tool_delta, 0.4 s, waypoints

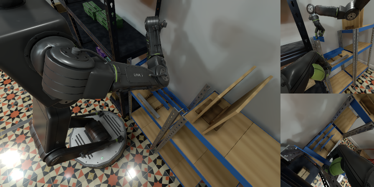R 85 533 635, -33 88 35, 60 48 -63, 0, tips 15 35 124, 17 53 126, 7 45 62, -10 43 56, -22 42 51. L -220 604 511, 47 81 -34, -86 34 -37, 0, tips 14 -42 123, 22 -51 125, 4 -49 125, -12 -51 122, -28 -53 110. Base. Camera 828, 4 83 56, 100 -5 0

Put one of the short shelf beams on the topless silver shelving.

R501477514501508512501t501508498i501494498m500499500r500499500l501499500 L500500500500500500501t501498500i500502500m500500500r500499500l500499500 B500500500
